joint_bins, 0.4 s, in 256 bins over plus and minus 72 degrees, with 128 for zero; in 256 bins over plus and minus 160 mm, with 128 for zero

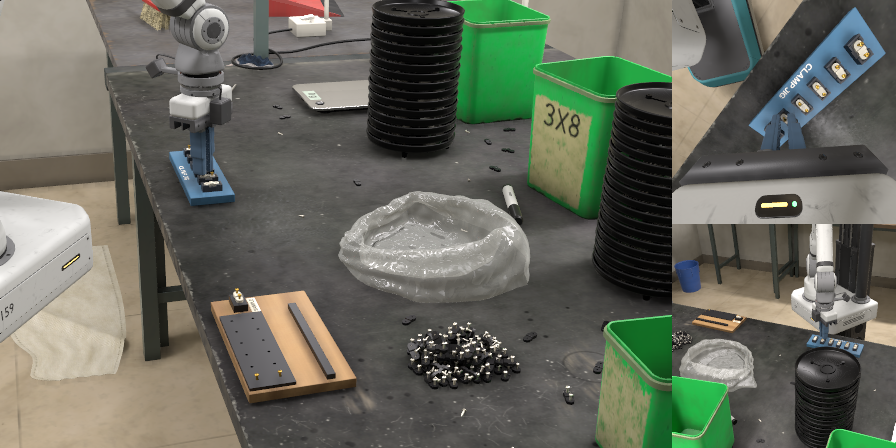R joints -57 16 126 0 38 65, 279 340 807, 0 -1 -100, 12 99 -1, 10. Torso joints 356. Camera 919 -1003 1385, -27 87 -42, 95 31 3

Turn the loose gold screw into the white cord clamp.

128 128 128 128 128 92 23 128
